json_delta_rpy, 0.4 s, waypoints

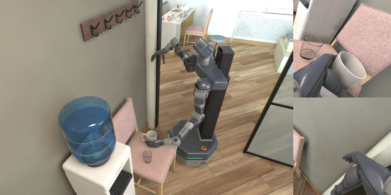R 404 -231 1029, 19 16 -97, 98 -9 17, 96, tips 15 -12 123, 21 106 124, 4 106 125, -13 107 122, -28 104 102. L 475 284 529, 65 -70 -31, -73 -68 0, 96, tips 15 18 120, 22 -109 123, 5 -92 125, -12 -95 122, -28 -96 107. Camera 472 1392 1873, 2 -79 -62, -100 -2 -2

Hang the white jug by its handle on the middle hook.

{"right": {"position": {"x": 0.0, "y": 0.1, "z": 0.0}, "rotation": {"roll": -0.1, "pitch": -0.1, "yaw": 0.0}}, "left": {"position": {"x": 0.0, "y": -0.1, "z": 0.0}, "grip": 0.74, "thumb": {"thumb_x": 0.5, "thumb_y": -26.7, "thumb_z": 5.2}, "index": {"index_x": -1.1, "index_y": 14.9, "index_z": 3.8}, "middle": {"middle_x": -0.3, "middle_y": 8.2, "middle_z": -0.5}, "ring": {"ring_x": 0.0, "ring_y": -0.3, "ring_z": 0.0}, "little": {"little_x": 0.2, "little_y": -0.1, "little_z": 0.3}}}
